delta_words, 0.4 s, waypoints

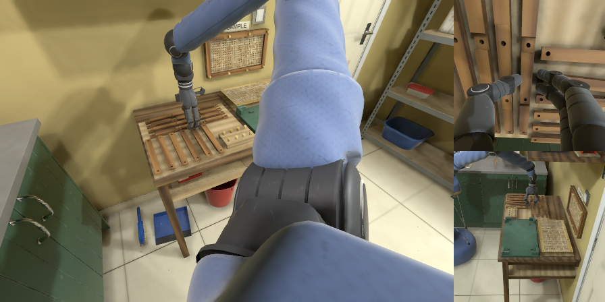R -173 544 804, -1 100 0, 45 0 -90, 27, tips 0 -26 177, 15 24 178, -15 23 178. Base. Head -63 42. Camera 582, 0 67 74, 100 0 0

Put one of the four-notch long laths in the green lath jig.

R down 4 near 1 tipaway 0 open 1t500501500i500502500m500501500 B500500500
